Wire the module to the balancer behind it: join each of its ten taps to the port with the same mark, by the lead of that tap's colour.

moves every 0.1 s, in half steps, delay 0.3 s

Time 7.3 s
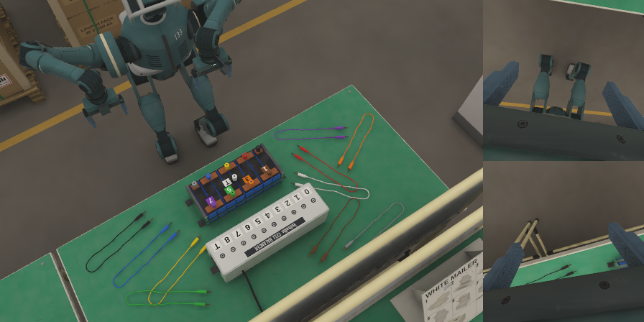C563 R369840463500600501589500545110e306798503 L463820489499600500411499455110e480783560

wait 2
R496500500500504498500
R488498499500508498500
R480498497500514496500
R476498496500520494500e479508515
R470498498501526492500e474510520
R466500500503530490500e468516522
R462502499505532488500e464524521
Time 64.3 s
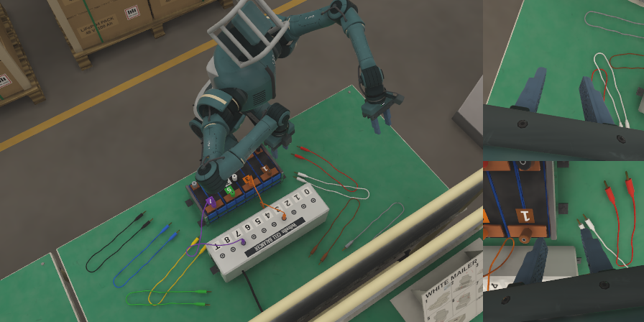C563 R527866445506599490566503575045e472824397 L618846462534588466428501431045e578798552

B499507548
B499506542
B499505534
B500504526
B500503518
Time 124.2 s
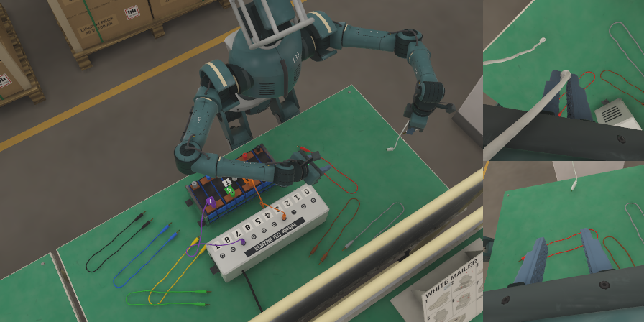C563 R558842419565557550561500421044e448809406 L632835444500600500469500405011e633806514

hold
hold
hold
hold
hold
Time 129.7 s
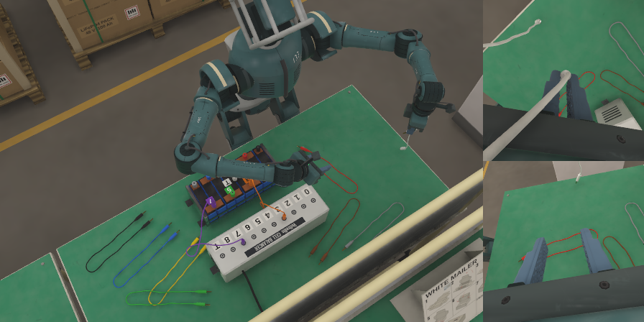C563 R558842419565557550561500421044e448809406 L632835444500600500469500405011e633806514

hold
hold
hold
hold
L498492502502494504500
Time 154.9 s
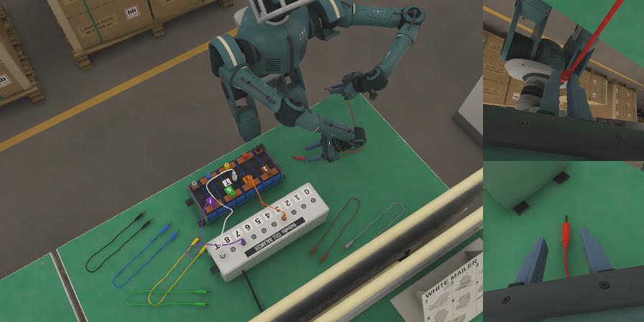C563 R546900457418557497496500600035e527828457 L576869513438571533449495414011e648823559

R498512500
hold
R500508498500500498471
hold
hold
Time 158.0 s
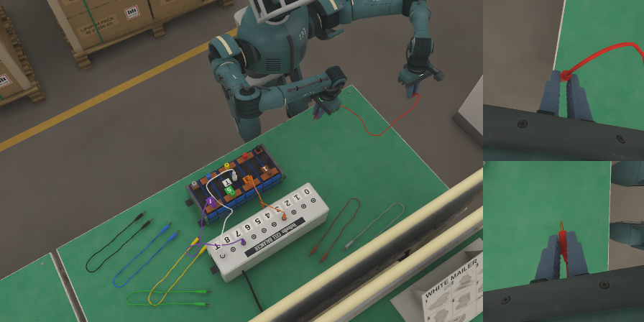C563 R555851471482598499437489577011e495790443 L641842485510598484414500449011e647808565

hold
hold
hold
hold
B501499495
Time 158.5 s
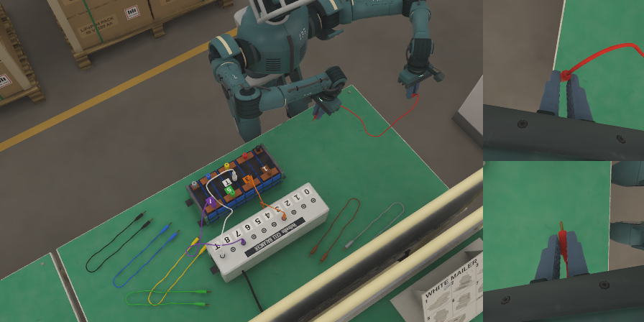C563 R555851471482598499437489577011e495790443 L641842485510598484414500449011e647808565

B501497485
B502495473
R498500498 B502492462
L498500500 B503491452
B504489443
B504488435
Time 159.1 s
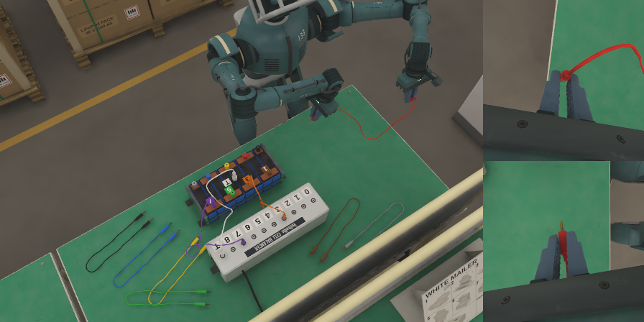C563 R549851468482598500442490581011e486790444 L636842476509598484411500455011e646808553

B504486429
B504486426
R500500500500498500500 B504486424
R500500500 B504486423
B505485424
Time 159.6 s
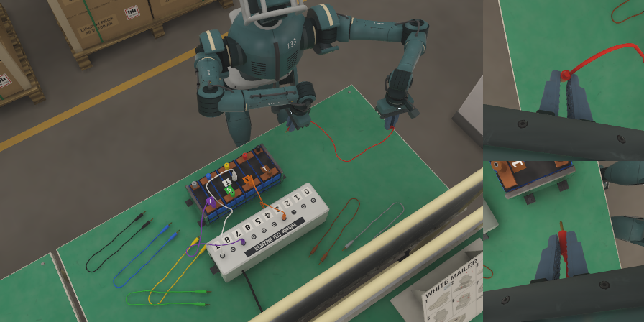C563 R524851457483598504463489592011e455790449 L610842445505598482403500477011e638808515

B505486427
B504487433
B503489440
B503490448
B503492457
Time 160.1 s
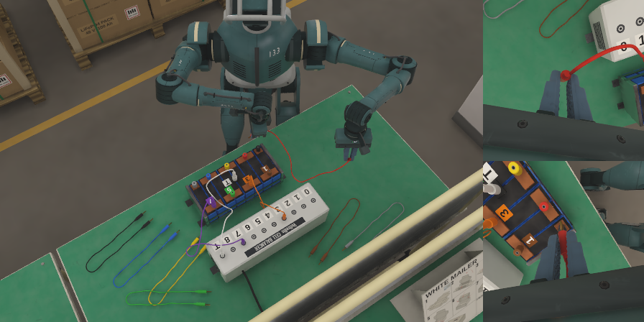C563 R491851452485598509489489599011e423790464 L571842416500598482400501505011e617808477

B502494468
B501496479
B500498490
hold
hold
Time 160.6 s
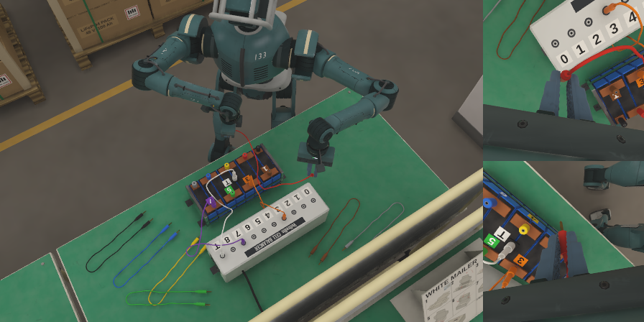C563 R472851454486598511506489599011e409790476 L544842406497598482402501522011e602808459

hold
hold
hold
hold
hold
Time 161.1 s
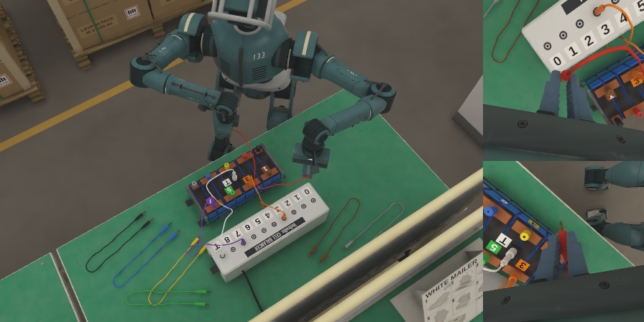C563 R471851455486598511507489599011e408790476 L543842405496598482403500523011e602808459

hold
hold
hold
hold
R507488490497490488500 L510494471490502501500
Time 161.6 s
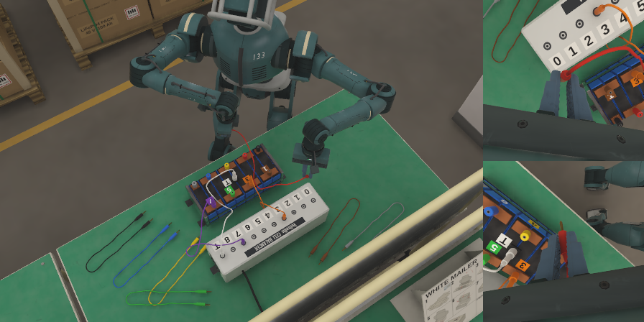C563 R471851455486598511507489599011e408790476 L543842405496598482403500523011e602808459

R516474479496478476500 L520490439480506503500
R526466470497468462500 L524490414472510502500
R537464465497464454500 L523496401466514504500
R547470463500462448500 L511510403464516505500
R553482466504460444500e489556487 L496526414463518507500
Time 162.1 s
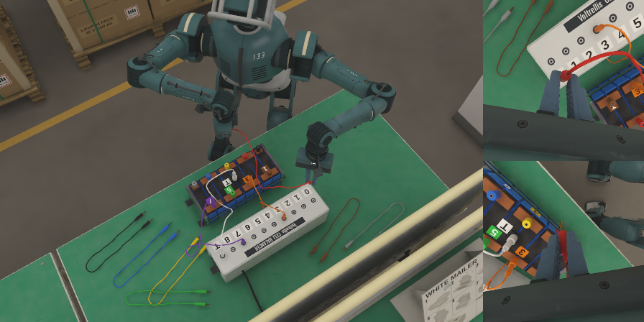C563 R474846451502600509491491599011e404793477 L546841394494595470404502527011e602809459

R548508477508462446500 L476544442471520510500
R539534493511466455500 L462558473481520511500
R526566502510474469500 L455564509491516511500
R518586503507482480500 L455564535499512510500
R508584503505490492500e500552496 L463560539504508506500
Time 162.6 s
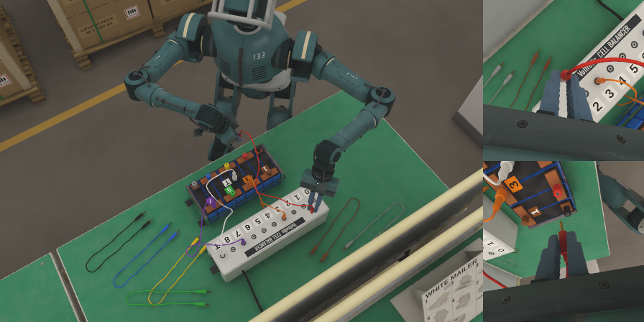C563 R487846444543587523455499589011e401810473 L544849375480583448409505542011e604816459

R504570502502496498500e500534500 L474554532e506508504
R500540500e498518502 L480538529
R500514500 L482520529
L491510519
hold
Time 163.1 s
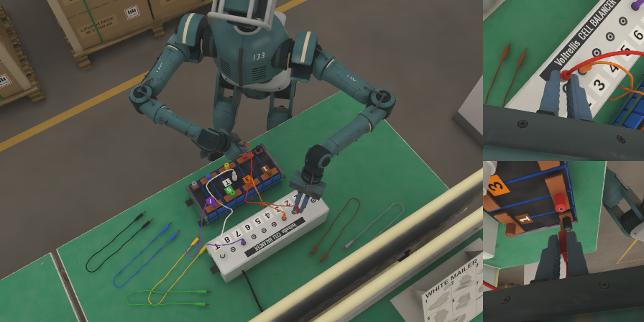C563 R489864445549582531447500585011e402823472 L534864384473582449412500547011e605820461

hold
hold
hold
hold
L500498500
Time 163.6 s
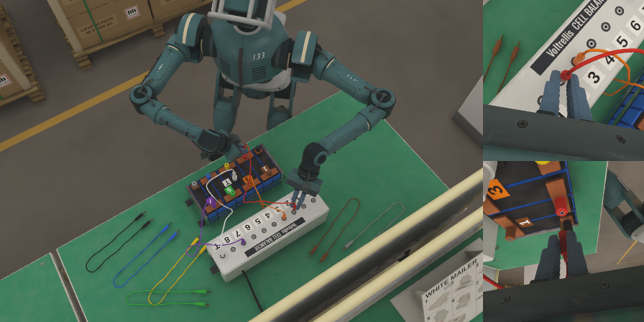C563 R489864445549582531447500585011e402823472 L533865386473582449412500547011e606820462

L502498500
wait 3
R500510504 L500510500
R500518506 L500520502
R500518504 L500520502
R500514502 L500512500
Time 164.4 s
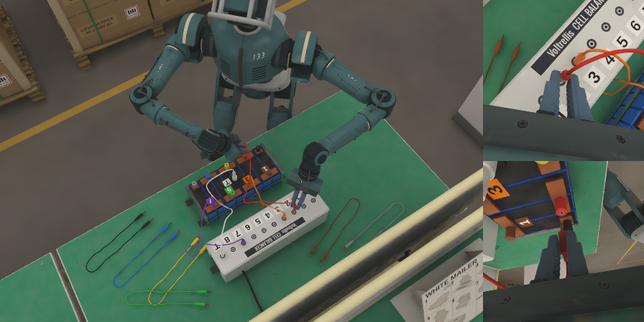C563 R489865445549582531447500585011e401824472 L534865386473582449412500547011e606820462

R500512500 L500510500
R498510500 L500510500
R500508500 L500506500
hold
hold
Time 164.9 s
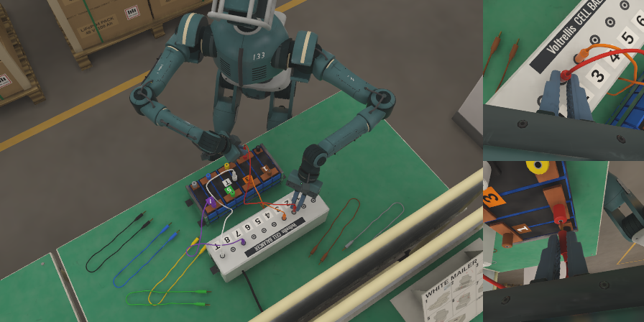C563 R489869445549582531447500585011e401826473 L534870386473582449412500547011e606822462

hold
hold
R500510500 L500510500
R500518500 L500520500
R500524500 L500526500
R500526500 L500528500
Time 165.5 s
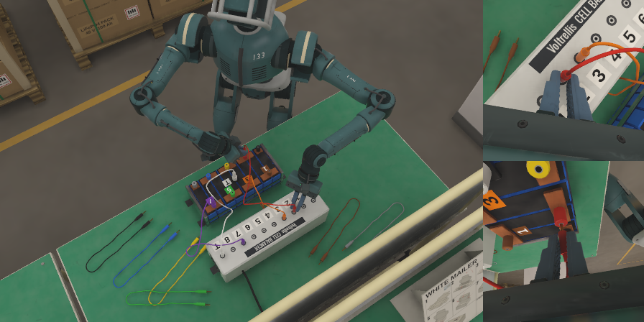C563 R489869445549582531447500585011e401826473 L534870386473582449412500547011e606822462

R500528500 L500530500
R500532500 L500536498
R500528500 L500530500
hold
hold
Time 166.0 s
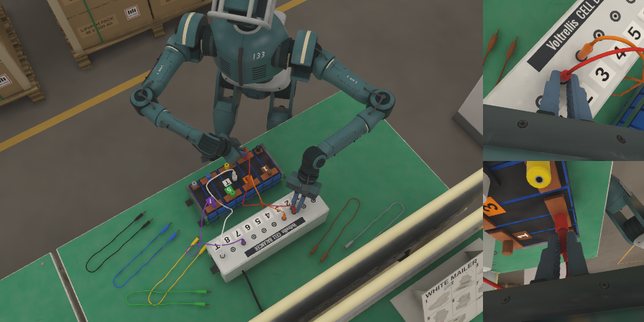C563 R489873445550581530447501585011e401829473 L534874386473581448412501547011e606823462

R500516500 L500518498
R502506500 L500506498
R502500500 L500500498
R500496502e502490498 L500498498
Re498486500 L500496498
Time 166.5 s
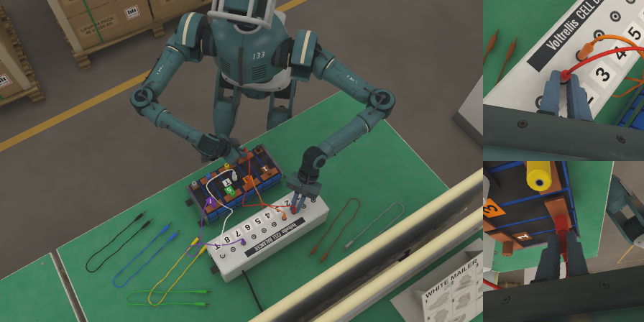C563 R489873445550581531447501585011e401829473 L534874386473581448412500547011e606823462

hold
hold
hold
R500496500500500500510 L500496498500500500510
hold
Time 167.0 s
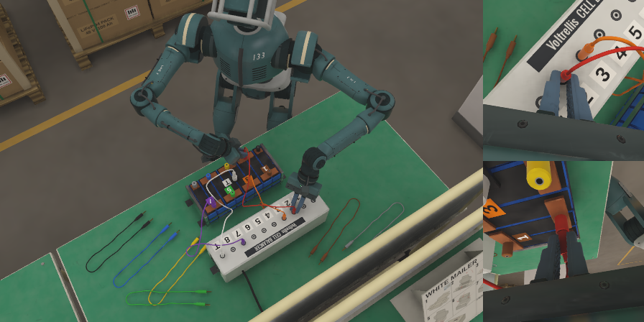C563 R489873445549582530447500585011e401827473 L533874386473582450412500547011e606823462

L500498500
hold
R492488495 L505490508
R479464488 L512464523
R467448492 L520436530502494500500
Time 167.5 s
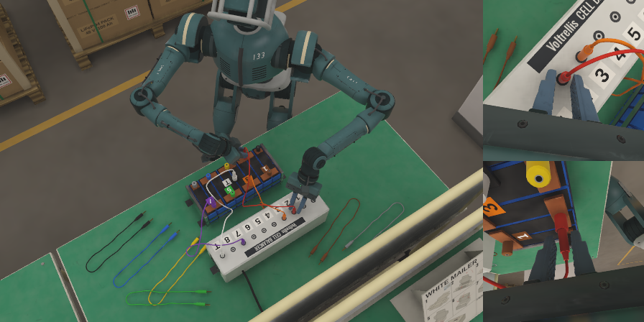C563 R489872445549582530447500585021e401827473 L533873386473582450412500547021e606823461

R459446507498498502500 L526414526506482498500
R464460523498496504524 L529416514512474495524
R475480536498494506500 L526432500516468495500e483466483
R488496531498496504500 L517458493512472497500e479474478
R495500516 L506482496506486498500
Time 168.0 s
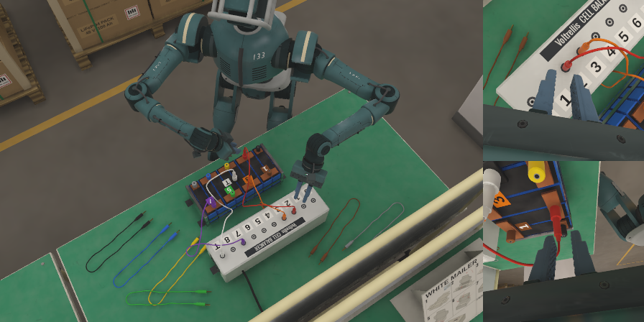C563 R481861446547583530446500584021e395821476 L539856392480585451407499537022e609818465

L502498500
hold
hold
hold
hold
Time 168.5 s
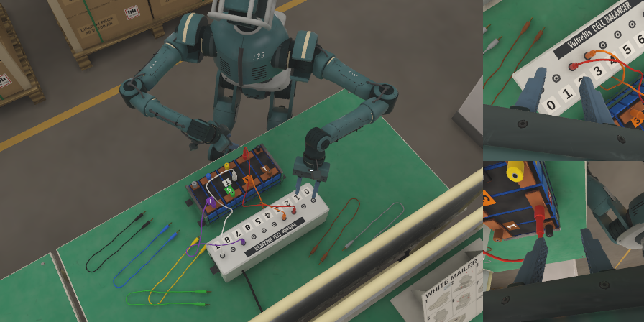C563 R479860450545584530445500583045e393821478 L541850391487588454403499525045e606815462

R494498502498498504500 L514490495510482501500
R488494505495496508500 L531482492522462504500
R483492509495496510500 L543482489529446508500
R481492511495496510500 L553490488535436511500
R481490509493494510500 L557502488537434515500
R481492509493494510500e498476504 L555514490535434519500
R483494509493494510500 L553528490532434522500
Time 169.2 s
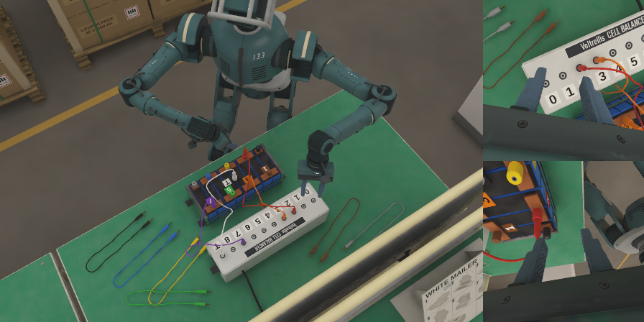C563 R476859452540587528443500582045e392818478 L549847389495594467401493493045e602812458

R483494509493496510500 L551536490530434524500e500508500
R486494505495496510500 L549540489528434528500
R488496503495496510500 L547544489526434530500
R490498501493496510500 L543550487524434532500
R492498501491496509500 L543550485520434535500
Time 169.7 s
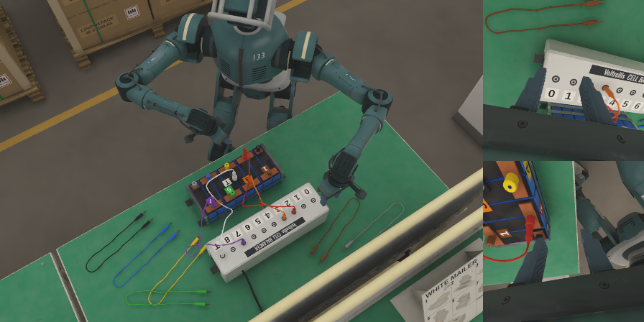C563 R471857454530592524439500579045e390813480 L563853387487599495427486433045e601814457

R492498499493494510500 L541552481517436537500
R492500497493494510500 L542554479513436539500
R492502493491496511500 L540560473509436541500
R492500495491496511500 L540560469505436542500
R494500496491496509500 L541562465501436544500
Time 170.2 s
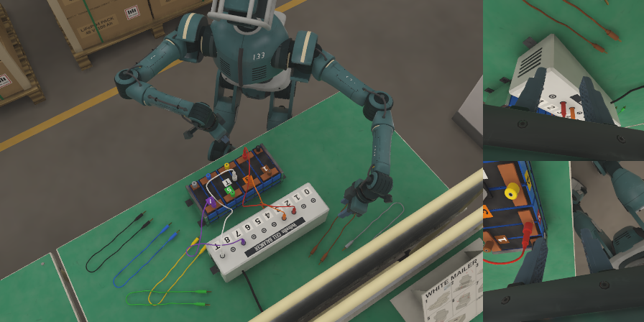C563 R469856454521596519435499576045e391809480 L575867382456590497486489402045e604822460

R494502494491494509500 L539566461495436542500
R492502493489494511500 L529574456489442535500
R492502493489496513500 L519580455488450529500
R494502496493496510500 L502566466493470518500
R496502498496498506500 L489544479496486506500
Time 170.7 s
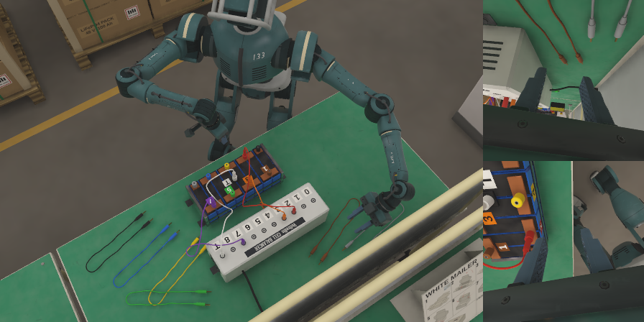C563 R467856452511599511432499573045e393806479 L586884373435567463547498412045e608834466

L487520489
R500498500500500500500 L494506498500500500500
hold
hold
hold
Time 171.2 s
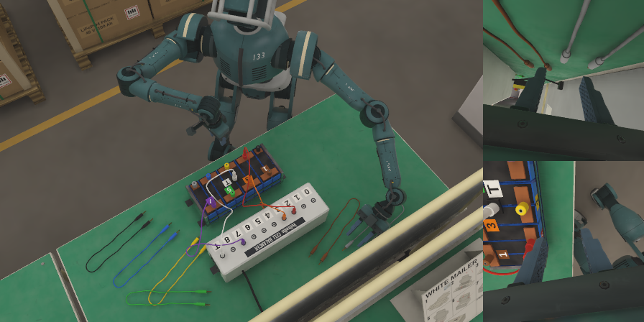C563 R465857452504600506430498572045e394805479 L587897366438557447564499423045e605841464

L500500500
L494510496500500500490
L485526489500498500500
L481536489500496500484
L485534491
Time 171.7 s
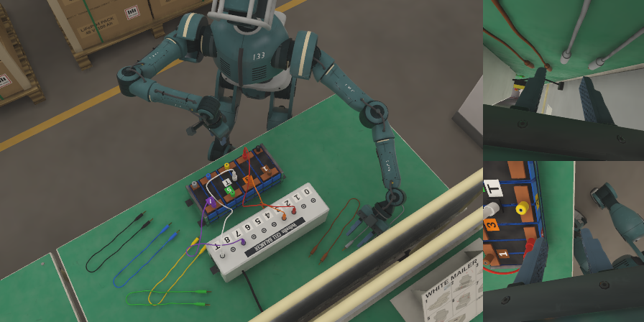C563 R466856452504600507430498572045e394805479 L586898366437557448564500423042e604842464

L492526495
L498516498
L500512500500498500474
hold
L500512498500500498500
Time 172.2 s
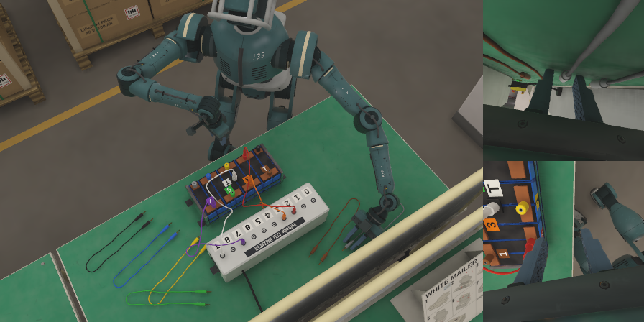C563 R466856452504600506430498572045e394805479 L583904364438557446565500424027e600846461

hold
hold
hold
L500494502
R498500498 L498470506e529468512
R494496500498498504500 L495428512502502498500e542448525
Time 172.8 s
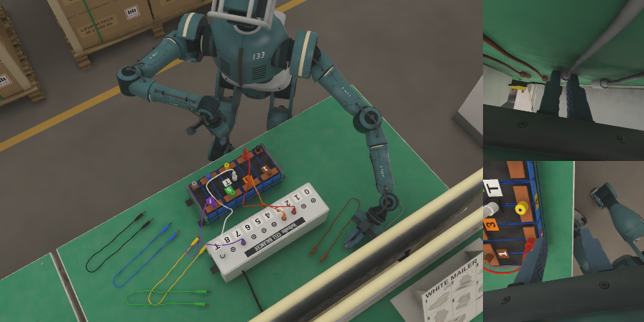C563 R465856452504600506430498572045e394805479 L583904364438556446566500424010e600846461

R488490499494496506500 L495396520e550440534
R480484497491494507500 L494384524502504498500e545438537
R474480494489494511500 L494382526
R469476492485494513500 L492380527502504498500
R464472493483492515500 L492382529
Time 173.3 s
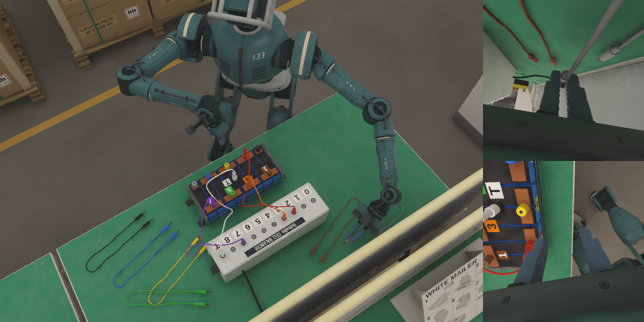C563 R464855451501600504429498570045e393803480 L582888367438558447565500424011e611833469

R463468491481492515500 L492384531502504498500
R461468491481492517500 L492384533504504496500
R459466491481490517500 L489386539504504496500
R459466489481490517500 L487388545502504496500
R463468491481490515500e486476525 L484392553502506496500
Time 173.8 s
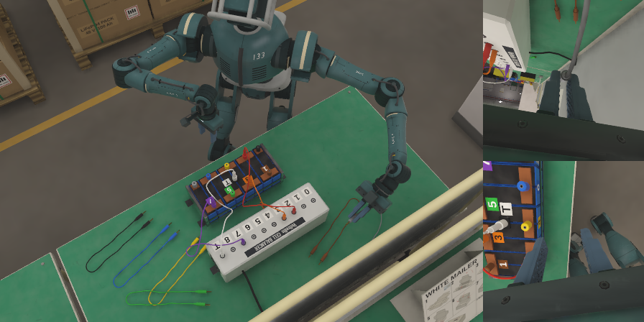C563 R454848449489599488424500565045e390797484 L580855375438561450563500422011e617822478

R467472492483492513500 L480396559502506496500
R469474492483492511500 L475400564502506496500
R471474492485494511500 L473404568504508496500
R472474494485494511500 L468410576504510498500
R470474494483494511500 L464418582502510498500
